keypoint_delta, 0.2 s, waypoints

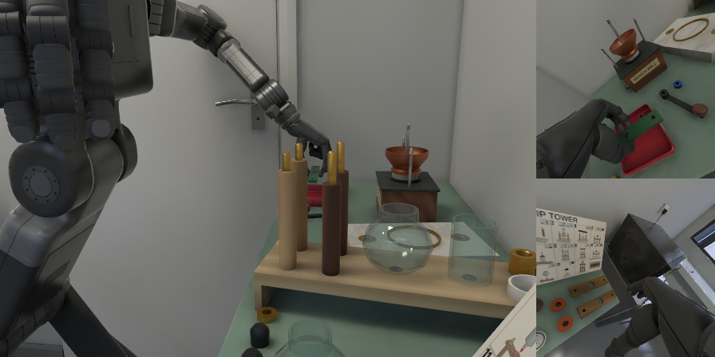R -111 28 279, 0 100 0, 36 0 -93, 96, tips 15 -12 123, 21 106 124, 4 106 125, -13 107 122, -28 104 102. L 111 298 1151, 3 100 0, -99 3 16, 18, tips 15 -31 124, 23 -64 125, 6 -64 125, -10 -41 59, -21 -40 54. Base. Camera 377, -1 26 96, 100 3 0

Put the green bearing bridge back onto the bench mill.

R499500500500499500500500500 L522454482515499498485500503t501485495i499507498m500507497r500500499l500500499 B500500500
